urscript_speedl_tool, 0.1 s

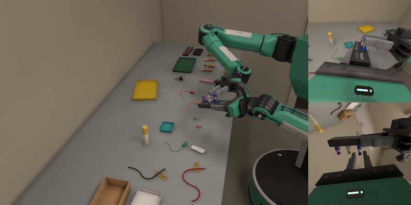R 212 586 931, -73 -1 -69, 66 -27 -70, 22. L 221 620 896, -62 37 69, 74 0 67, 43. Camera 832, -4 55 83, 100 7 0

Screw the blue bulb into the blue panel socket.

speedl(in_tool([0.000, 0.002, 0.001, -0.03, 0.38, 0.04]), a=5) # right
rq_move(203) # right
speedl(in_tool([0.000, 0.000, 0.000, 0.00, 0.00, 0.00]), a=5) # left
rq_move(177) # left
